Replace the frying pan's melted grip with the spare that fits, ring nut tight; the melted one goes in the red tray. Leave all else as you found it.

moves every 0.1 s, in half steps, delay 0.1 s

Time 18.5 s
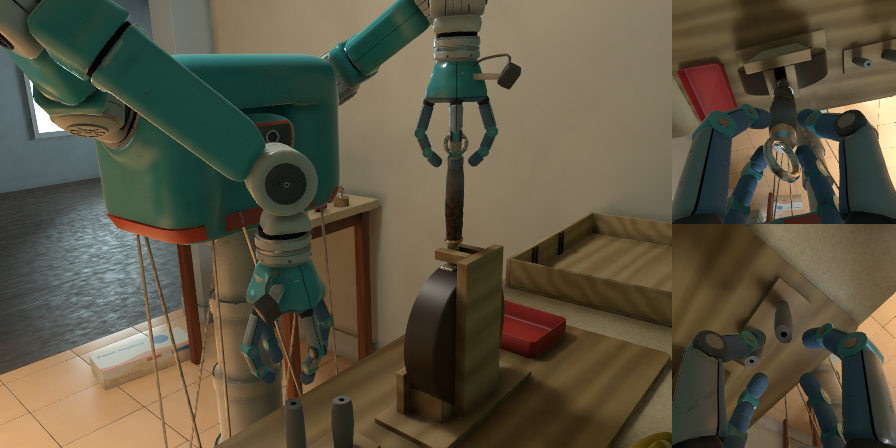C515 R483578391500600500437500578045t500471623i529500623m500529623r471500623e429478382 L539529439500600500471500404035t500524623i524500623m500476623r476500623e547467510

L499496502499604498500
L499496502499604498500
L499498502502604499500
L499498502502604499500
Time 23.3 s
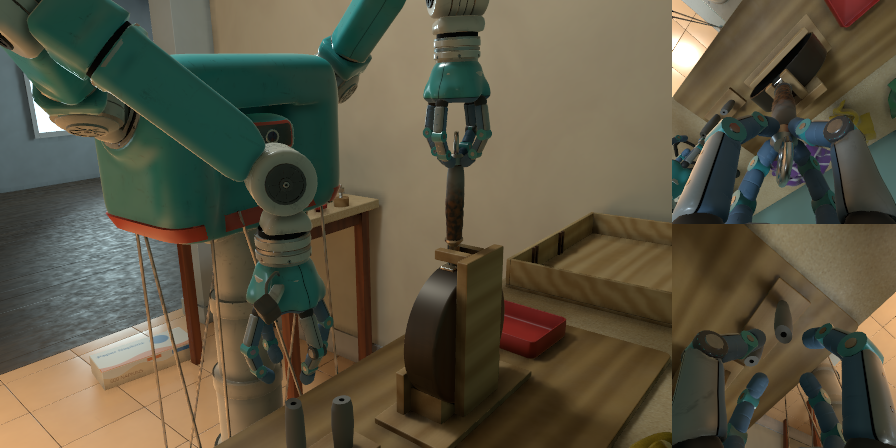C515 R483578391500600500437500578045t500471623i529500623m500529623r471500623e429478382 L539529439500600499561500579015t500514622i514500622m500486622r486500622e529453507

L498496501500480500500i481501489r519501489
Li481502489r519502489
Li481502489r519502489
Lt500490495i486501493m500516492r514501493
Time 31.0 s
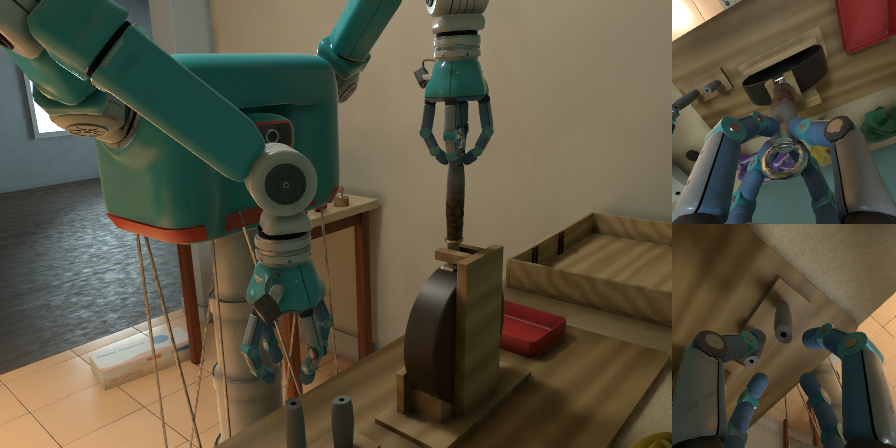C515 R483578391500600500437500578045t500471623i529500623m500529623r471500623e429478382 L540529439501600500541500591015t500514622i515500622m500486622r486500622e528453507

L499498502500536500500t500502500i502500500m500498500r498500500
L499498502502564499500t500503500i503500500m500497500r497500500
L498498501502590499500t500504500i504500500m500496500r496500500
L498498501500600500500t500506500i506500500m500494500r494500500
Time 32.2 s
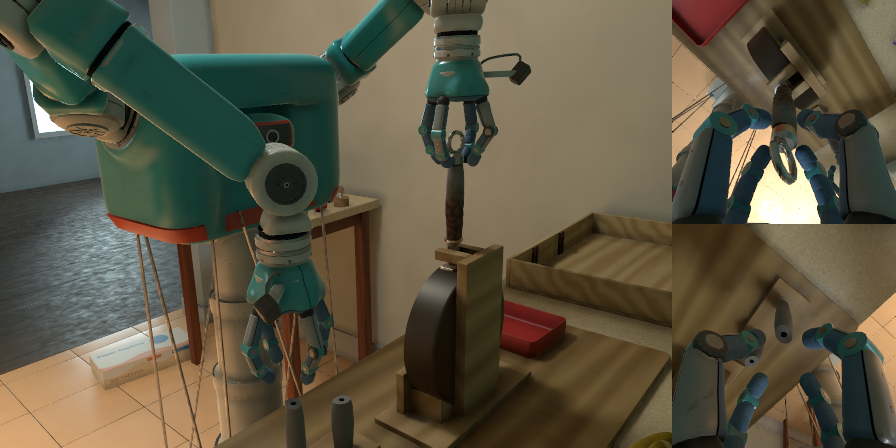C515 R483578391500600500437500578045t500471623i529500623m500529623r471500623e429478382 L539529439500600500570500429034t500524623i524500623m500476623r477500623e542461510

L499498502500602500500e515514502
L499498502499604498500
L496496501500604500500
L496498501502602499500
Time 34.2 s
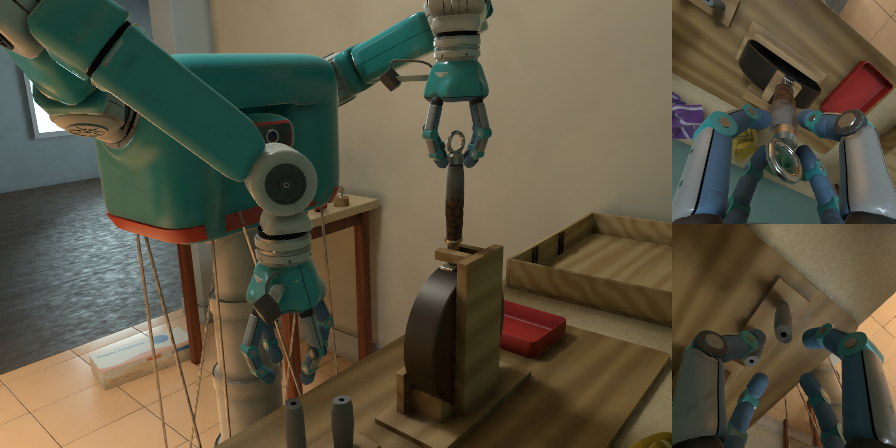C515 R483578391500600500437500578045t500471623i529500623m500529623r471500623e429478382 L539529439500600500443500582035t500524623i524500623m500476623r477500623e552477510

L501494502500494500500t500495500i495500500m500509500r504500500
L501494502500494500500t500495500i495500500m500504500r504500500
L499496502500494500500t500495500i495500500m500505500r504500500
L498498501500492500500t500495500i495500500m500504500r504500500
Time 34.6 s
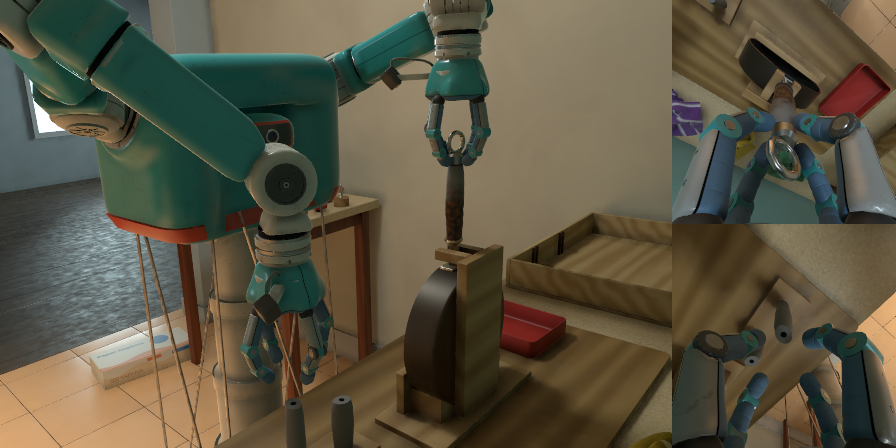C515 R483578391500600500437500578045t500471623i529500623m500529623r471500623e429478382 L540529439500600500440500580024t500519623i519500623m500481623r480500623e552477510

L498498501500486500500r504500500
L498498501500470500500t500496498i494500497m500506497r506500497
L499498502500450500500t500491495i485500492m500514492r513500493
L499496502498424501500t500488493i482500490m500518490r517500491e497486503
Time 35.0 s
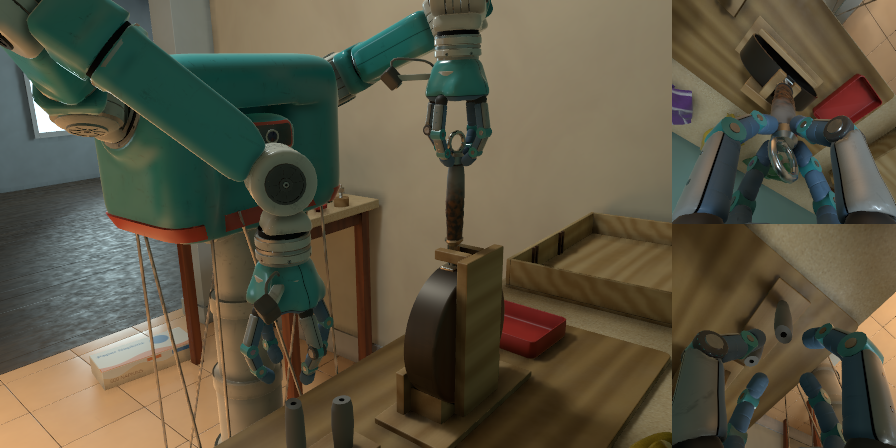C515 R483578391500600500437500578045t500471623i529500623m500529623r471500623e429478382 L540529439500600500427500568018t500516623i515500623m500484623r484500622e552477509

L499496502498402501500t500490494i484500491m500515492r514500493
L499494502500394500500t500490494m500515492r514500493
L499494502500392500500i484500491
L498496501500390500500t500489494i483500490m500516491r515500492e488478501
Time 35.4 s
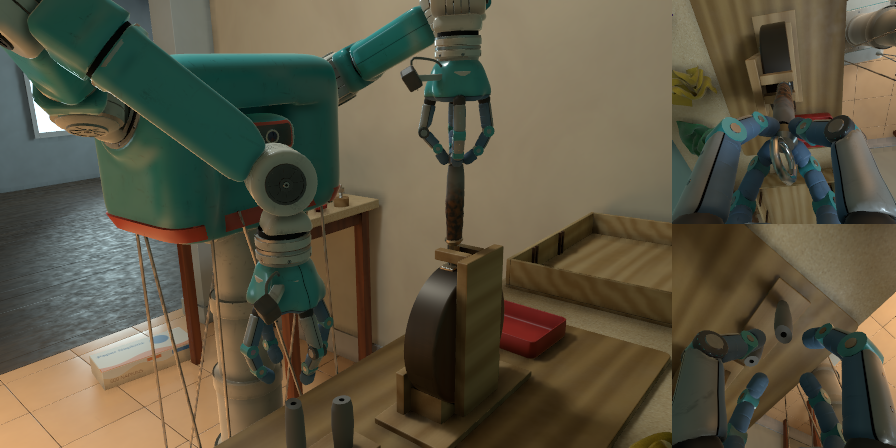C515 R483578391500600500437500578045t500471623i529500623m500529623r471500623e429478382 L540529439500600500400500502015t500515622i514500622m500486622r485500621e551474510

L498494501500390500500m500517490r516500491
L498494501500390500500t500488494i482500490
L499494502498392501500
L499494502498392499500
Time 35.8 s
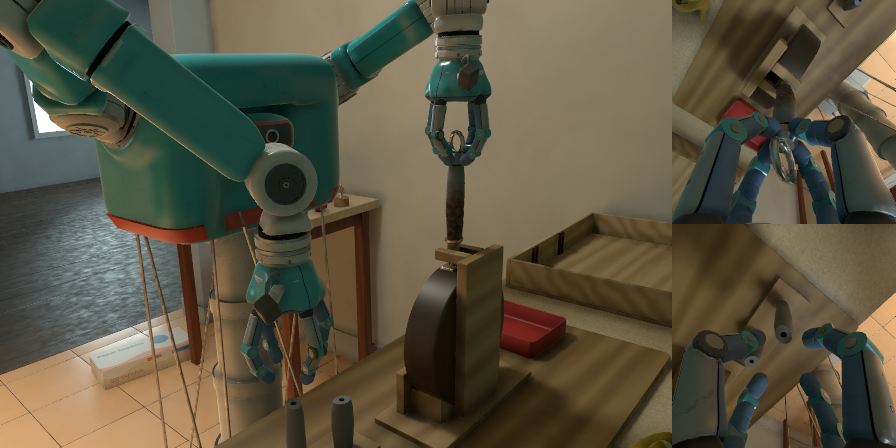C515 R483578391500600500437500578045t500471623i529500623m500529623r471500623e429478382 L540529439500600500431500427015t500514622i514500622m500486622r485500621e549470510

L499496502500390500500
L498496501500390500500e483478499
L498496501500390500500t500489494i483500491m500516491r515500492
L498496501500392500500
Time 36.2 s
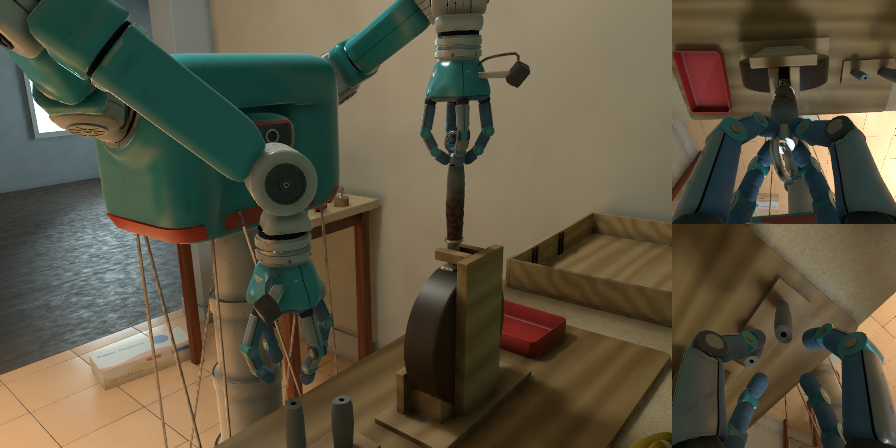C515 R483578391500600500437500578045t500471623i529500623m500529623r471500623e429478382 L540529439500600500507500400015t500514622i514500622m500486622r485500621e546466510

L498494501500390500500
L498496501498390501500
L498496501498392501500t500490494i484500491m500515492r514500493e477476498
L499496502500392500500t500489494i483500490m500516491r514500492
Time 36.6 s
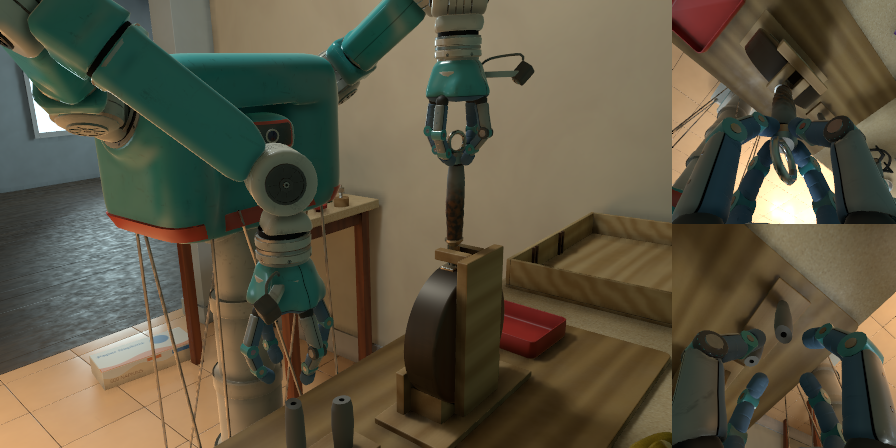C515 R483578391500600500437500578045t500471623i529500623m500529623r471500623e429478382 L540529439500600500578500438015t500514622i514500622m500486622r486500621e543462510

L498496501500390500500t500490494i485500491m500515492r513500493
L500496500500390500500
L501496502500390500500t500489494i483500490m500516491r515500492
L500496500500390500500t500486492i480500487m500520488r518500489
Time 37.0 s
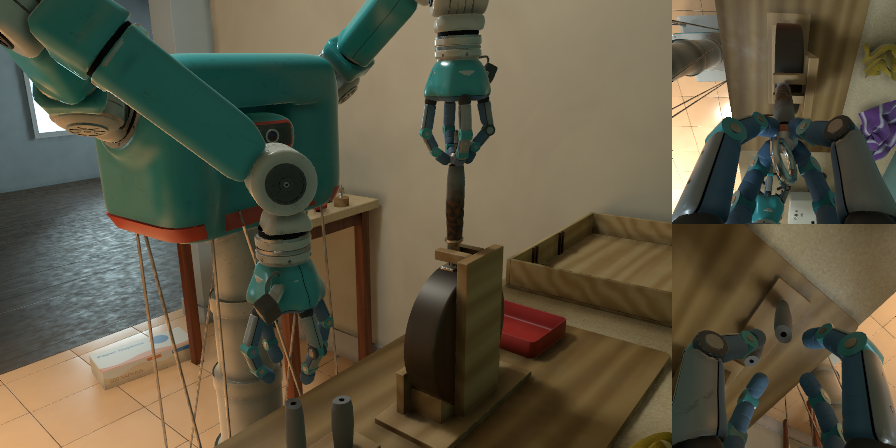C515 R483578391500600500437500578045t500471623i529500623m500529623r471500623e429478382 L540529439500600500599500516015t500514622i514500622m500486622r486500621e537457509

L500496500500392500500t500484490i476500484m500523485r522500486
L501496502498392501500t500483489i475500483m500524484
L501496502498398501500r523500486
L500494500500436500500m500525483r523500485
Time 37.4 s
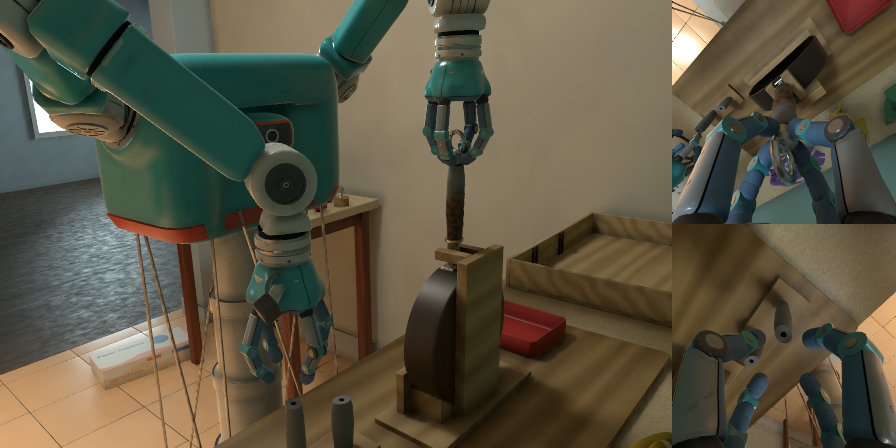C515 R483578391500600500437500578045t500471623i529500623m500529623r471500623e429478382 L540529439500600500556501583015t500514621i514500622m500486621r486500621e532454508

Lt500485491i477500485m500522486r520500487
Lt500487493i480500488m500520489r518500490
Lt500485491i477500485m500523486r521500487
Lt500487493i481500489m500519489r517500490
L498496501499504498500t500495498i493500497m500507497r506500497
L499496502499508498500t500501500i501500500m500499500r499500500
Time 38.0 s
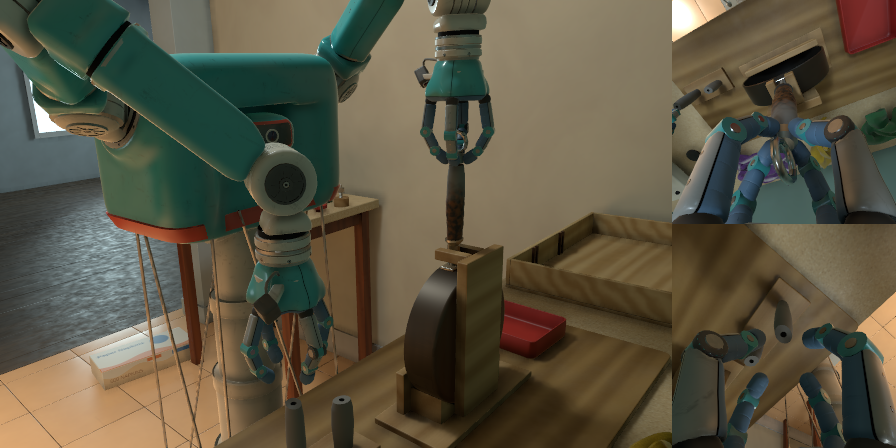C515 R483578391500600500437500578045t500471623i529500623m500529623r471500623e429478382 L540529439500600500539500592015t500514622i514500622m500486622r486500621e529453507

L499498502500520500500t500502500i502500500m500498500r498500500
L498498501500536500500t500503500i503500500m500497500r497500500e504504501
L498498501500564500500t500504500i504500500m500496500r496500500
L499498502502590499500t500506500i507500500m500493500r494500501
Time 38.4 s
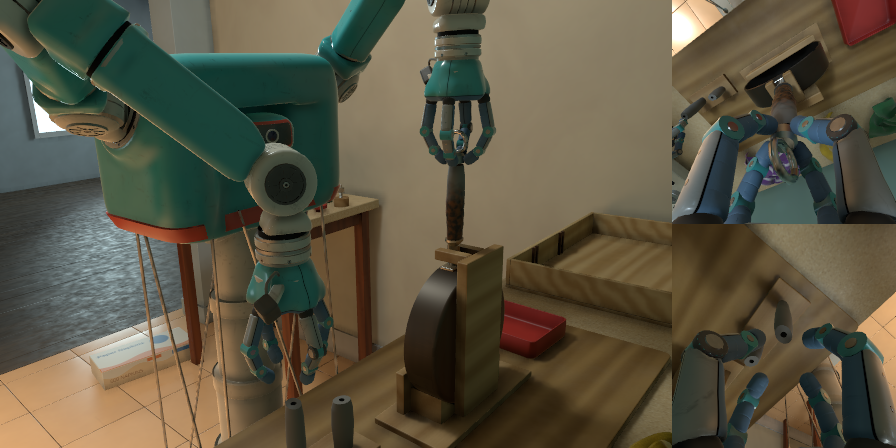C515 R483578391500600500437500578045t500471623i529500623m500529623r471500623e429478382 L540529439500600500553500585020t500517622i517500622m500483622r483500622e530453507

L501498502502602499500t500506500
L499498502500604500500t500504501i504500501m500496501r496500501
L499498502500604500500i502500501m500498501r497500501
L497498503499602498500
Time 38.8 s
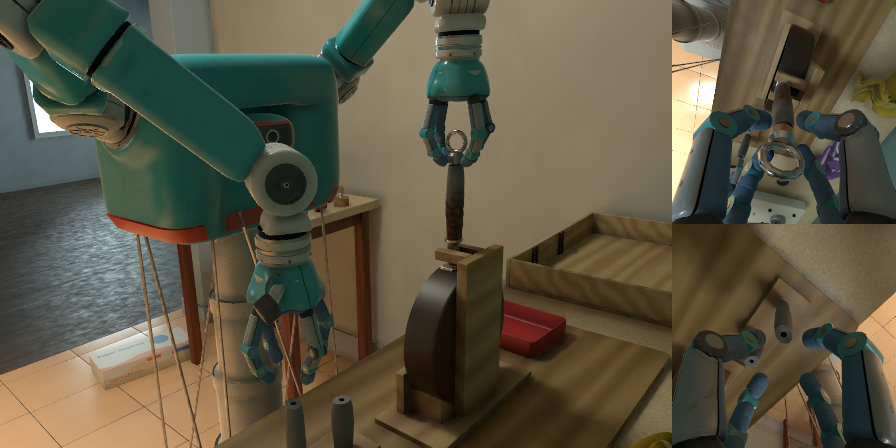C515 R483578391500600500437500578045t500471623i529500623m500529623r471500623e429478382 L540529439500600500596500528033t500523623i523500622m500477622r478500622e536456509

L498496501499602498500m500499500
L498496501502604499500
L498498501500604500500e517516501
L499498502500602500500
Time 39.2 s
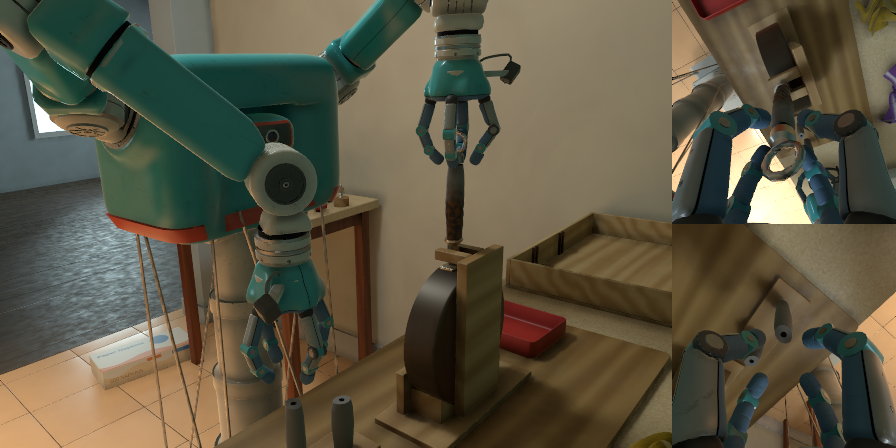C515 R483578391500600500437500578045t500471623i529500623m500529623r471500623e429478382 L540529439500600500588500452034t500524623i524500623m500476623r476500623e541461510

L497496503500602500500
L498496501500604500500
L498498501499604498500
L498498501499602498500
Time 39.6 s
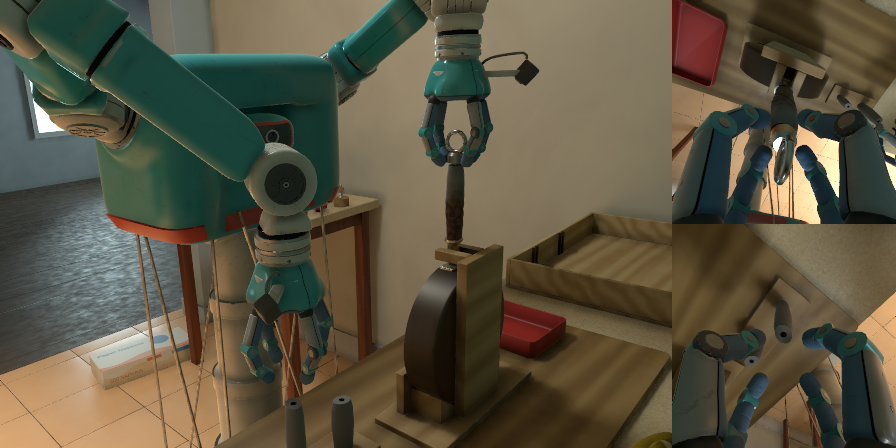C515 R483578391500600500437500578045t500471623i529500623m500529623r471500623e429478382 L540529439500600500528500404035t500524623i524500623m500476623r476500623e545464510

L499498502500602500500e510512499
L499498502500604500500
L499496502500604500500
L499498502502602499500
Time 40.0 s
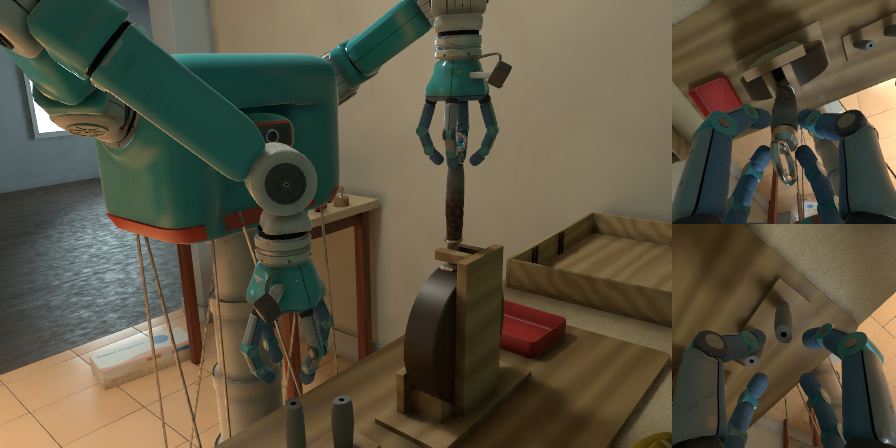C515 R483578391500600500437500578045t500471623i529500623m500529623r471500623e429478382 L540529439500600500452500412035t500524623i524500623m500476623r476500623e548468510

L498496501499602498500
L496498501500604500500
L499498502500604500500
L499498502500604500500
